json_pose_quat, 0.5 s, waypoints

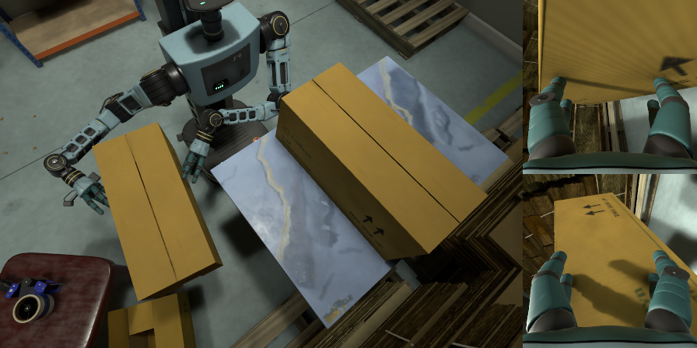R 229 -591 669, 91 29 -31, -34 7 -94, 112, tips 19 -66 131, 19 66 131, -19 66 131, -19 -66 131. L 287 -314 673, 41 -81 -43, -60 12 -79, 112, tips 19 66 131, 19 -66 131, -19 -66 131, -19 66 131. Camera 721 -338 1573, -28 25 -93, 60 80 3
{"right": {"position": [0.229, -0.591, 0.669], "rotation": [0.504, -0.610, 0.530, -0.304], "gripper": 0.112, "thumb": [0.019, -0.066, 0.131], "index": [0.019, 0.066, 0.131], "middle": [-0.019, 0.066, 0.131], "ring": [-0.019, -0.066, 0.131]}, "left": {"position": [0.287, -0.314, 0.673], "rotation": [0.010, 0.396, -0.747, 0.533], "gripper": 0.112, "thumb": [0.019, 0.066, 0.131], "index": [0.019, -0.066, 0.131], "middle": [-0.019, -0.066, 0.131], "ring": [-0.019, 0.066, 0.131]}}

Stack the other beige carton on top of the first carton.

{"right": {"position": [0.232, -0.584, 0.728], "rotation": [0.507, -0.612, 0.524, -0.305], "middle": [-0.019, 0.059, 0.134], "ring": [-0.019, -0.065, 0.131]}, "left": {"position": [0.285, -0.320, 0.733], "rotation": [0.010, 0.397, -0.745, 0.536], "gripper": 0.101, "thumb": [0.023, 0.053, 0.136], "index": [0.019, -0.051, 0.136]}}
